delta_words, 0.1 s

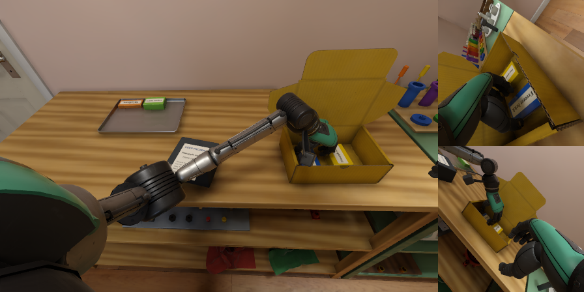R 390 309 183, -2 94 35, -28 -34 90, 55, tips 15 12 124, 21 82 125, 4 82 126, -13 82 122, -27 85 109. L 254 439 402, 0 94 35, -100 0 0, 56, tips 15 -9 125, 22 -81 126, 4 -81 126, -13 -74 121, -27 -91 109. Base. Head 27 41. Camera 1340, -3 71 70, 100 4 0

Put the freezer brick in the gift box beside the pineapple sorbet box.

R right 0 close 1t500500500i500501500m500500500r500500500l499500499 L left 1 up 45 tipaway 0 open 15t500507500i500491500m500491500r500486500l499492496 B500500500 E500500
